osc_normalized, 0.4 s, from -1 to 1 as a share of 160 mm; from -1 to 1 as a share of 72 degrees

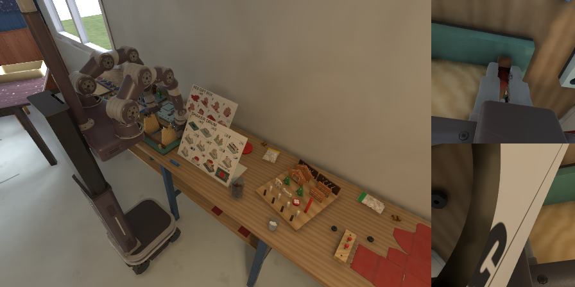R 431 -65 64, -1 19 -98, -100 0 1, 13. L 431 180 63, 0 -19 -98, 100 0 0, 13. Base. Camera -289 -1008 993, 57 49 -65, 65 -76 0

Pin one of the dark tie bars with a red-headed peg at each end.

[-0.003, -0.001, -0.037, 0.000, 0.000, 0.000, 0.99, -0.011, -0.001, -0.034, 0.000, 0.000, 0.000, 1.00, 0.000, 0.000, 0.000]
